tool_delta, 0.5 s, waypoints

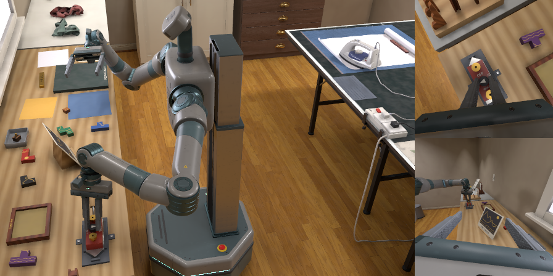R -548 934 1790, -5 23 -97, -99 11 8, 128. L -384 1147 1079, -5 95 -29, -99 0 14, 28. Base. Camera 2016, 0 58 81, 100 -1 0

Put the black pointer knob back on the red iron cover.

R500500500500500500500 L499500504500500500515 B500500500
